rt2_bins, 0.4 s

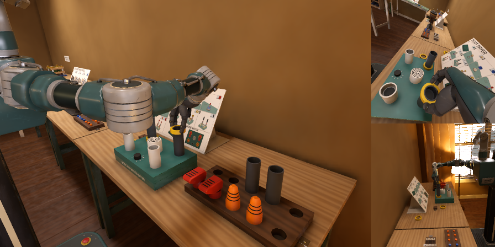R 475 -287 176, -24 7 -97, 25 97 1, 51, tips 15 12 125, 24 78 125, 6 78 125, -10 43 56, -22 41 51. Base. Camera 1 -892 498, 60 71 -37, 75 -66 -5

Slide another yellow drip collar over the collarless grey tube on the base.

0 128 128 106 129 137 128 159 128 128 128 128 128 128 128 128 128 128 128 128 128 128 128 128 128 128
